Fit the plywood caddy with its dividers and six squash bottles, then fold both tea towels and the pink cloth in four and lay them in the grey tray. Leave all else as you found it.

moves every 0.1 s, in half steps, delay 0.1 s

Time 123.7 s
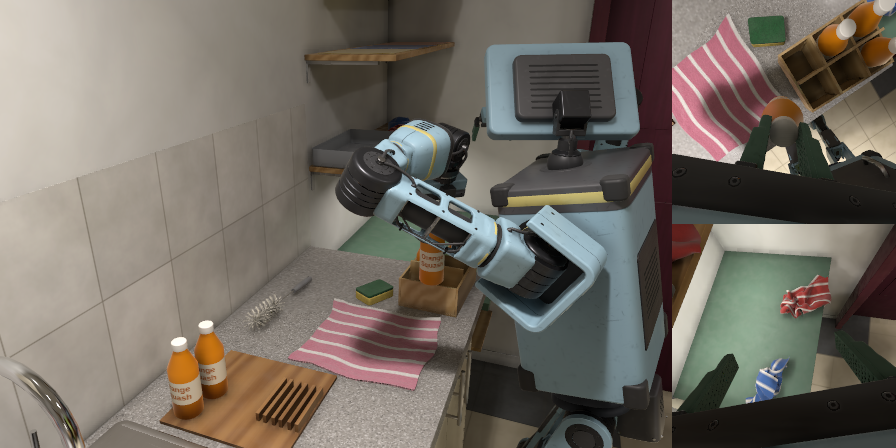C521 R629595690501579562600500498110e700562631 L562617554493597522596500528029e516566486

L547498586
L545500587e541488588
L544500588e545490584
L542500587e546496579
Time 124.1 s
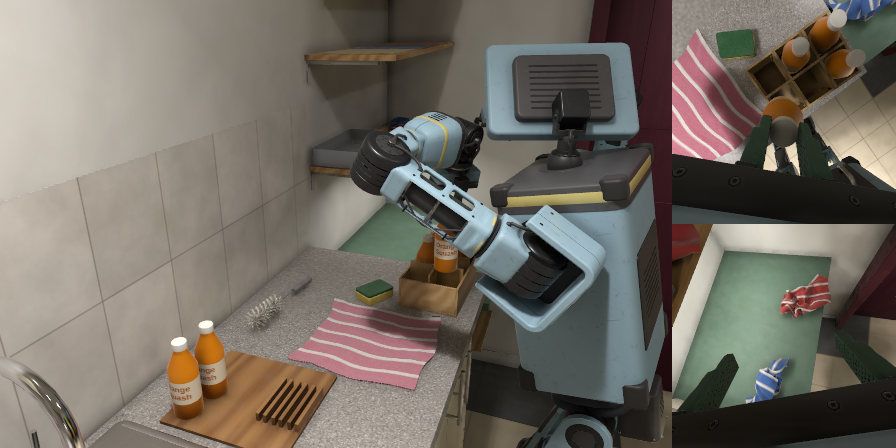C521 R629595690501579562600500498110e700561631 L572617572493597523596500528029e525563505

L538504575e543502568
L531502563
L519510539
L508516519
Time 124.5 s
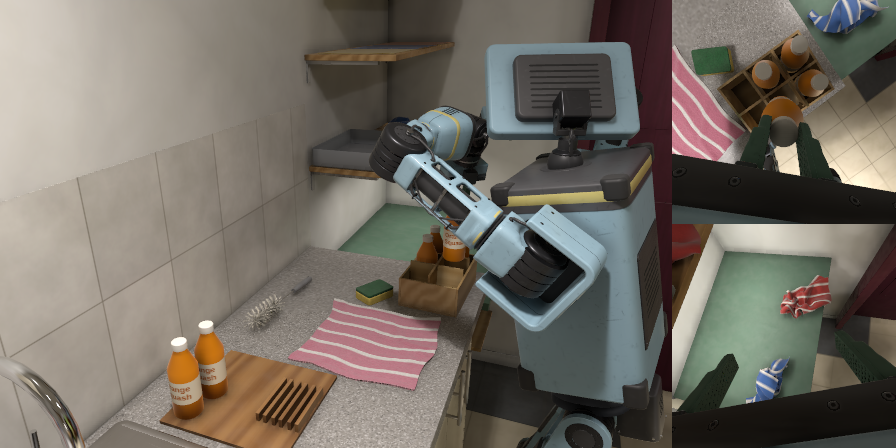C521 R629595690501579562600500498110e700561631 L580619587493597523596500528029e533564518

L501510507
hold
hold
hold
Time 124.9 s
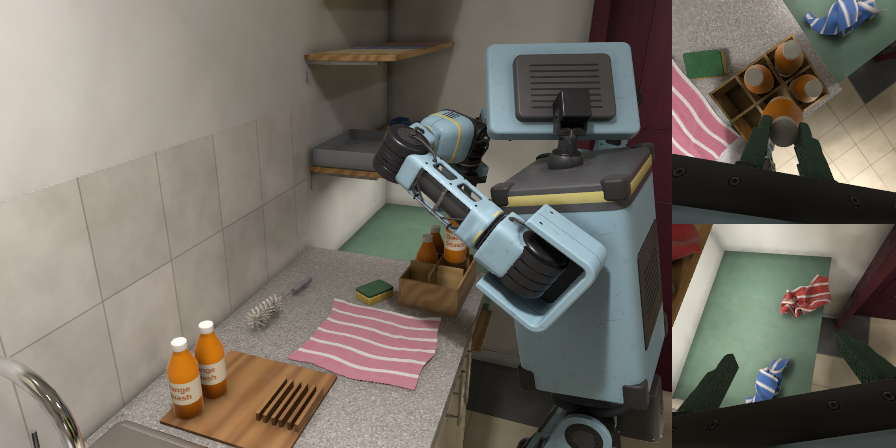C521 R629595690501579562600500498110e700561631 L581621589493597523596500528029e533565519

L497502503
L495506504
L497514503
L498522501
L500532500
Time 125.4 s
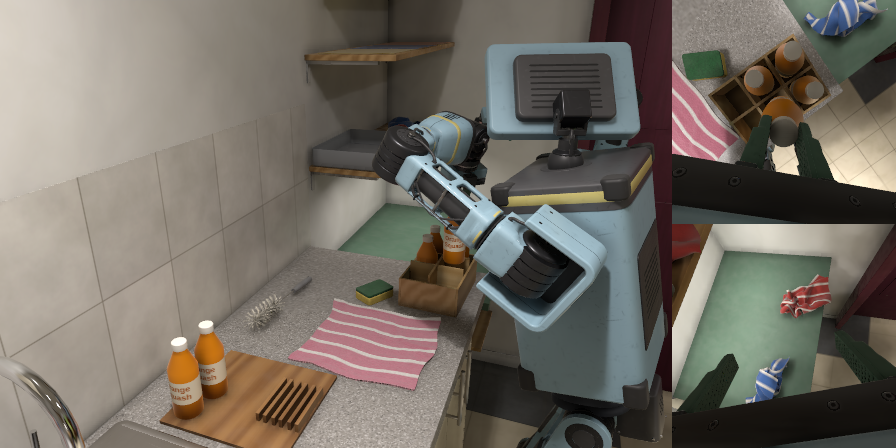C521 R629595690501579562600500498110e700561631 L580623590493597523596500528029e532567519

L499540498
L500550500
L500558500
L500558500
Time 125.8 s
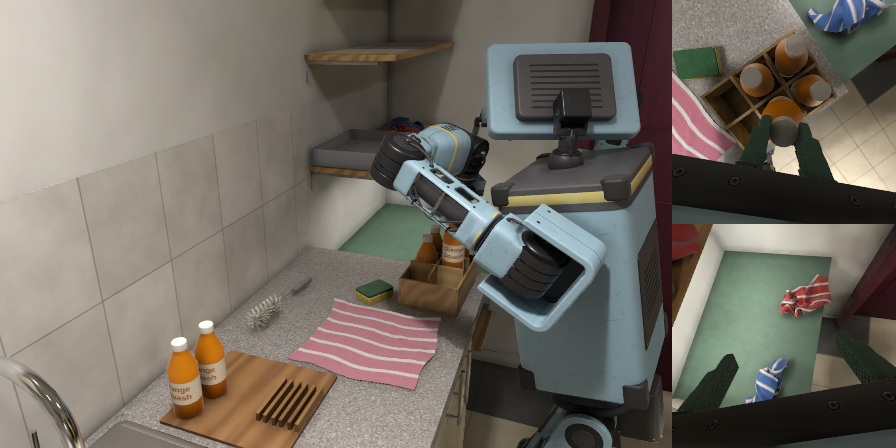C521 R629595690501579562600500498110e700561631 L580633590493597523596500528029e531572521

L499556498e498518510
L500546497
L500536497
L500522500
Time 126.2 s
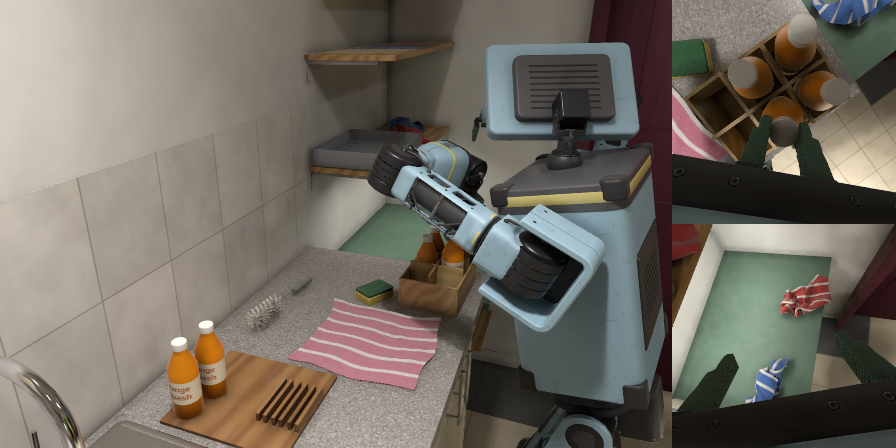C521 R629595690501579562600500498110e700562631 L580645590493597523596500528029e530576523

L500516500
hold
hold
L500504500500500500517
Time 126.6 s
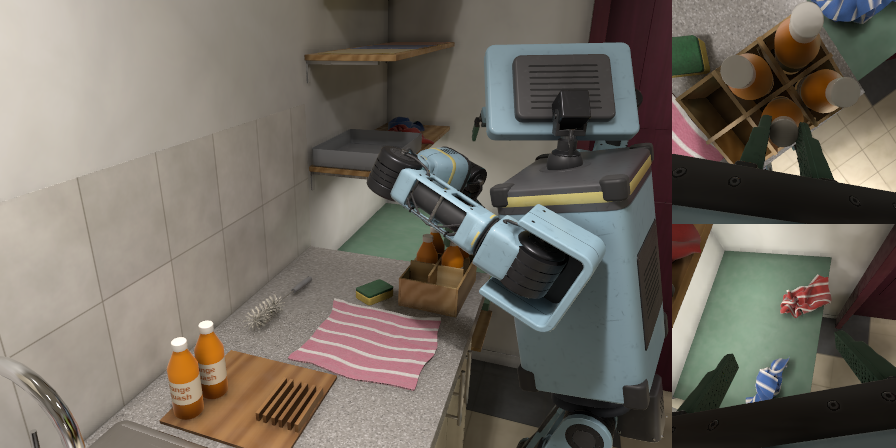C521 R629595690501579562600500498110e700562631 L580648590493597523596500528029e530577524

hold
hold
hold
hold
